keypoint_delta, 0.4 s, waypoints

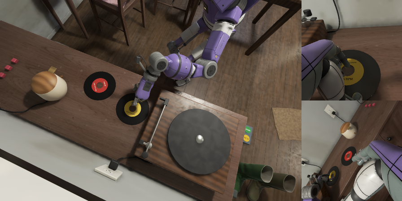R -67 419 754, 43 28 -86, -88 37 -31, 96, tips 15 -12 123, 21 106 124, 4 106 125, -13 107 122. L -61 685 259, -47 88 3, 9 1 100, 39, tips 15 -10 115, 15 -84 116, 6 -44 74, -10 -41 66. Camera 728, 4 94 33, 100 -4 0

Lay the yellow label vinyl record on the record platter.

R500500500 L500534498500499505501500495t500502503i500497504r500500500
